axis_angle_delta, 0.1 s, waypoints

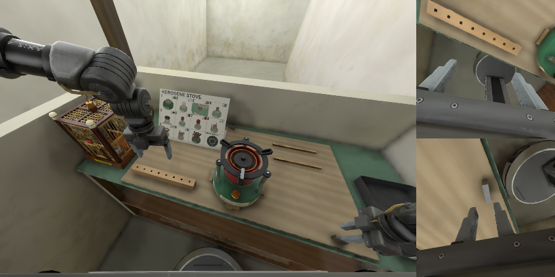R 235 -478 81, 9 16 -98, -88 47 0, 28. L 439 189 261, 0 0 -100, -8 -100 0, 97. Base. Head 0 45. Camera 130 -1 651, 71 0 -71, 0 -100 0

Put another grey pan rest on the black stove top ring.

right position: -1.1 -0.8 -0.8; rotation: 0.84 -0.18 -0.50 0.7
left position: 0.1 0.0 0.0; rotation: -0.02 -0.20 0.98 0.8
base: 0.0 0.0 0.1
